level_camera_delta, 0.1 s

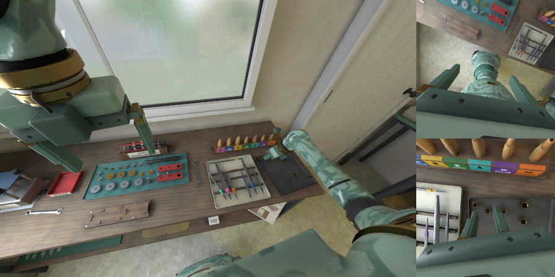R 322 600 438, -17 94 28, 87 1 50, 32. L -162 193 144, 1 100 1, 95 -1 31, 110. Base. Camera 1349, 0 73 69, 100 0 0

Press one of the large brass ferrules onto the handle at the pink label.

R500501499500500500500 L500500500 B500500500
